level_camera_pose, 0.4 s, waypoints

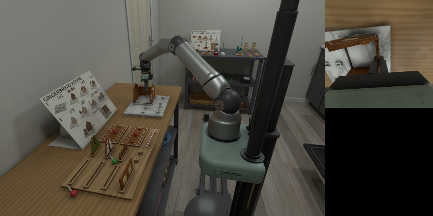R -123 537 1317, 0 100 0, 19 0 98, 6. Base. Camera 620, -1 47 89, 100 2 0
R469634579500600500519500598006 B500500500

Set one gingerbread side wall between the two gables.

R469638579500600500519500598000
